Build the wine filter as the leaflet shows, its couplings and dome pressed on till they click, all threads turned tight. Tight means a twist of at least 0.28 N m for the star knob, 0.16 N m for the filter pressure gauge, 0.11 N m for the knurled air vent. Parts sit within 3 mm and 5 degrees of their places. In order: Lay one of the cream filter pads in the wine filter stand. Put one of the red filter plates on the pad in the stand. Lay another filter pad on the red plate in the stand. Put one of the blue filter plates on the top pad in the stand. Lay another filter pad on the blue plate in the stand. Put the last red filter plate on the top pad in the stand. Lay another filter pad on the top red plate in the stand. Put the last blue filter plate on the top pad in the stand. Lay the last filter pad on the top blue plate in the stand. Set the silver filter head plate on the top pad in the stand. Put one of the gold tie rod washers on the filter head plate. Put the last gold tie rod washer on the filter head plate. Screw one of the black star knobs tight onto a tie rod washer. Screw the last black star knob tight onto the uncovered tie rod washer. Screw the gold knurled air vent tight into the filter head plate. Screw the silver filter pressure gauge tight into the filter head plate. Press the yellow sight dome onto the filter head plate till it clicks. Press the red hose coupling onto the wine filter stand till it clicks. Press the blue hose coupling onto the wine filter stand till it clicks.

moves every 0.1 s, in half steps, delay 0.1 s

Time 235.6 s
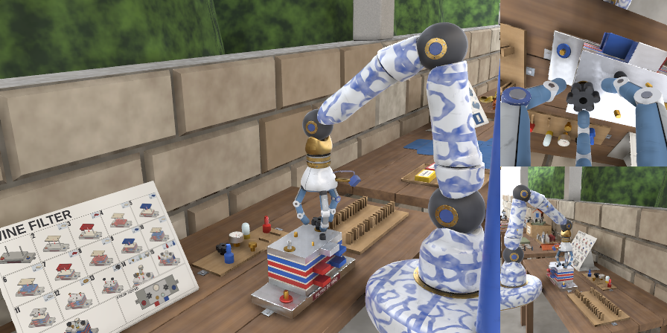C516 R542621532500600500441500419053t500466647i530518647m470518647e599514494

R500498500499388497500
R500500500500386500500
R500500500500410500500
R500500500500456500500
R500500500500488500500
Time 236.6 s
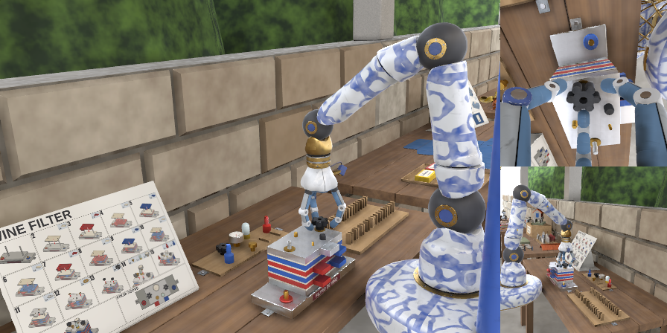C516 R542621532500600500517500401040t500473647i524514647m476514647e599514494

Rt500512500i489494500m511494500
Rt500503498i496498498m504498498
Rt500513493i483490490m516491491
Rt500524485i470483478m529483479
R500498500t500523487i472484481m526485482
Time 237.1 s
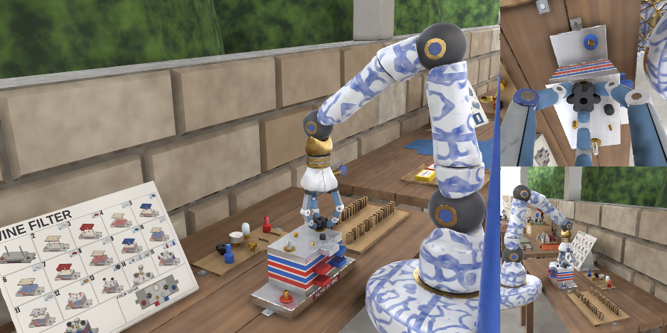C516 R542622532500600500517500401029t500478646i520511646m481511645e598515494

R500496500500524500500t500520490i476487485m523487486
R500496500500568500500t500519491
R500496500502600501500m522486486
R501496498502612501500t500520490i474486484m524485485
R501496498500614500500t500523487i471484480m527483481
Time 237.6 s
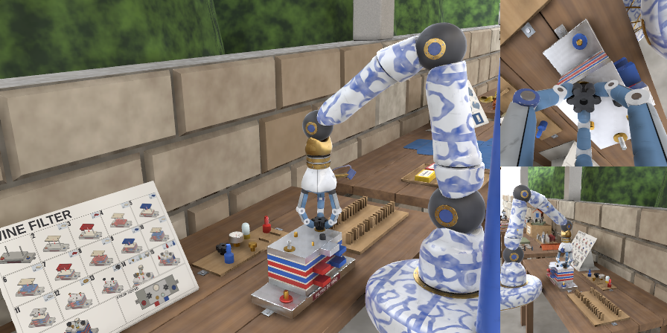C516 R542622532500600500458500409028t500478645i519511645m481511645e598514494

R500496500500614500500t500526485i468482477m530482478
R500496500500614500500t500527484i467482475m532481476
R501496498501614503500
R501496498501614503500
R499496497500614500500
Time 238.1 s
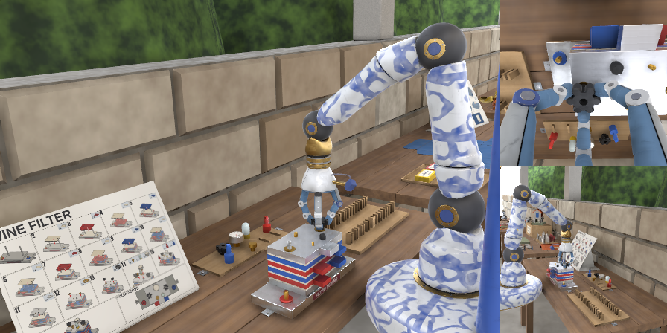C516 R542622532500600500401500488027t500479645i519511645m481511645e598514494

R498496499500614500500
R498496499500614500500
R500494500502614501500
R500496500502616501500
R499496497501614503500
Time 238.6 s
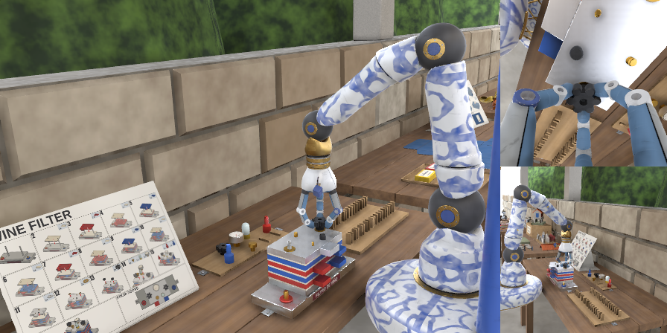C516 R542622532501600500446500584027t500479645i519511645m481511645e598515494

R498496499499614502500
R498494499500614500500
R498494499500614500500
R500496500502614501500
R500496500502614501500
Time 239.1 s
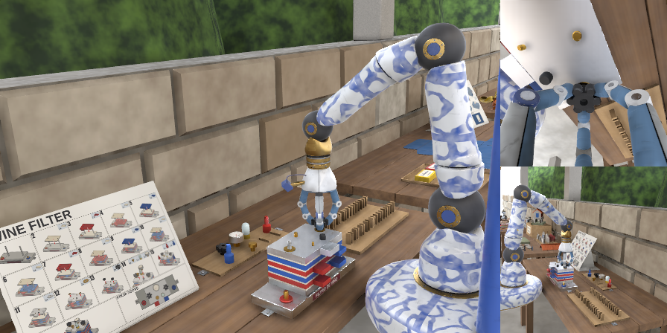C516 R542622532501600500534500594027t500479645i519511645m482511645e598515494

R498494499502614501500
R498496499501616503500t500521489i472485482m525482482
R500496500501616503500m525482483
R500494500500616500500t500523488i469484479m527480480
R497496501500614500500t500526485i465483474m530478476
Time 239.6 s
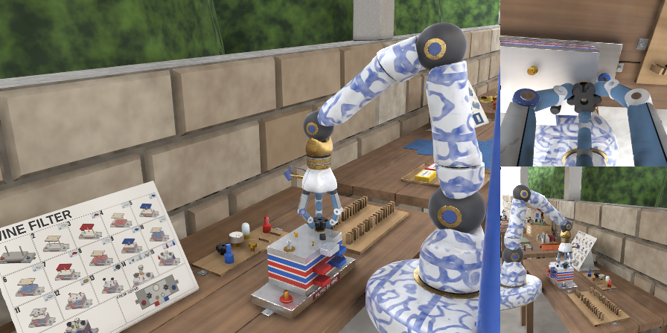C516 R542622532500600500598500521028t500478645i521509645m483512645e598514494

R499496502502616501500m528478476
R499496502502592501500i463485474m527477477
R499496502500548500500m525476477
hold
R500494504500506500500i460489474m523473478
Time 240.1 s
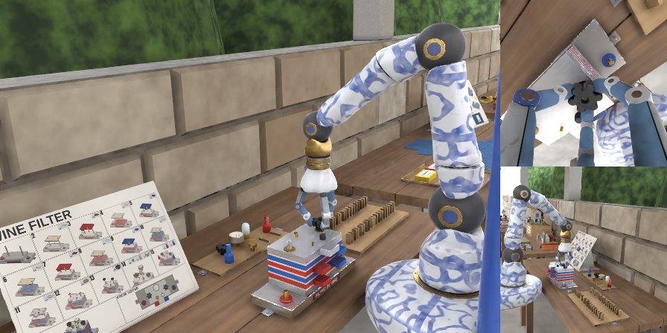C516 R541622531501600500593499462028t500479645i524507645m487514644e598515494

hold
hold
Rt500514494i478492490m514486491
Rt500499500i500499500m501500500
R502496505i501500500m499500500
Rt500499500m499500500
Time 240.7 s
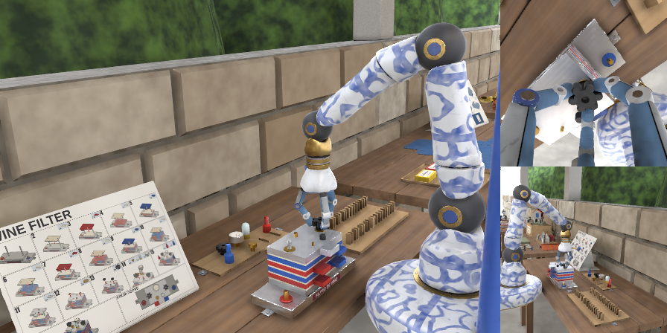C516 R541622532501600500592499461033t500476646i526508646m485516645e598514494

Rt500499499i500501499m498500499
Rt500499499i501501499m498500499
Rt500495500i503505500m493500500
Rt500494501i502506501m491500501
Rt500494501i501505501m490500501
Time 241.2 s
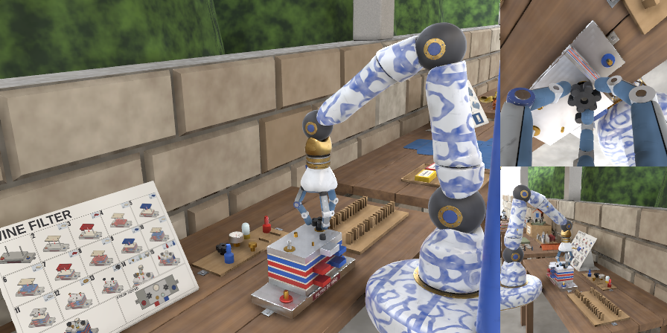C516 R542621532501600500592500460044t500470646i527513646m477517646e598514494

Rt500498501i500503501m494499501
R500492500
R500478500
R493460502500496500500i499501500m500499500
R483442506500488500500
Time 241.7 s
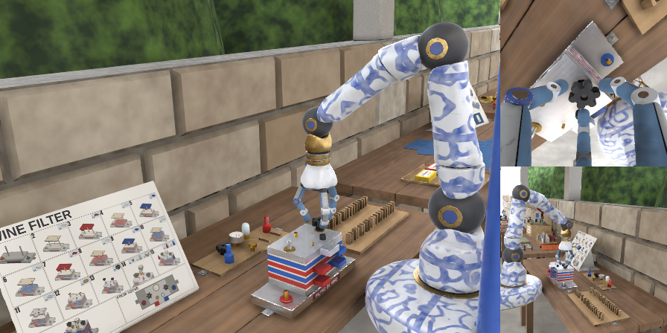C516 R541617532500600500592500461047t500469647i527515647m473516646e600514492

R464440516500466500500
R443450525498434499500
R435468530498412499500
R437484529500404500500
R442496527500402500500
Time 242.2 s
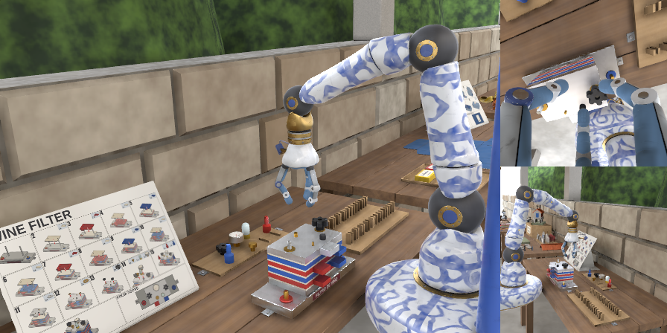C516 R528606538501600500598499518047t500469647i527516647m473516646e593516497

R444502528500402500500
R443508530500402500500
R446510528499402502500
R447514527499402502500
R449518527500402500500
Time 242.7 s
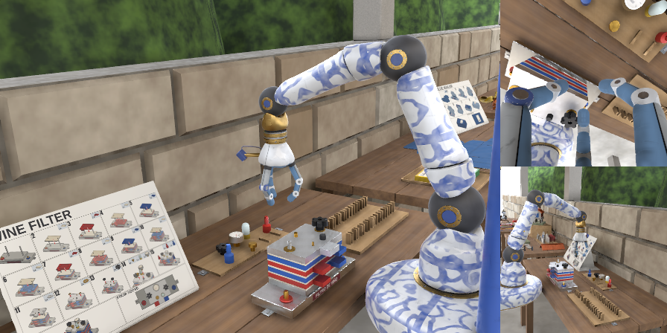C516 R512609546501600500541500591047t500469647i527516647m473516646e581521507

R449520527500400500500
R448520529499402502500
R450522530501402503500e469534548
R451524528502402501500
R451526526500402500500
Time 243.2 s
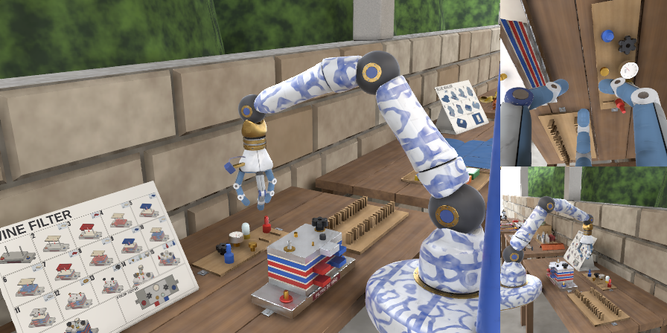C516 R499615553501600500455500589047t500469647i527516647m473516646e571530519

R451528526500402500500
R451530526499404502500
R453530527499402502500
R452532524502402501500
R454534525502402501500
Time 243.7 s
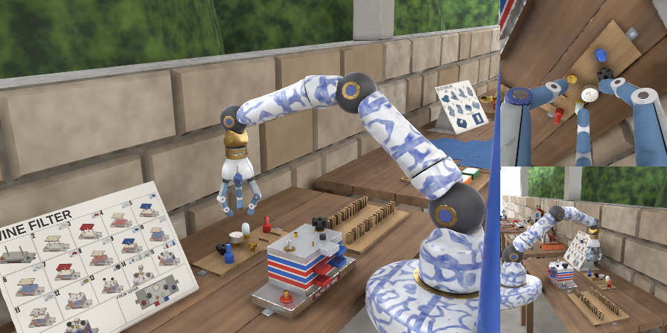C516 R486623560500600500403500523047t500469647i527516647m473516646e562542529

R452542524500406500500
R453554527500416500500
R460556521501438503500
R476548512501466503500
R490530505502486501500
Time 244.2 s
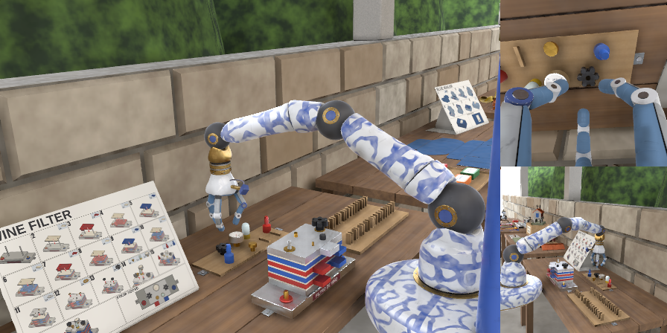C516 R477634564500600499405500469047t500469647i527516647m473516646e552558535

R497514501
hold
hold
hold
R500516500
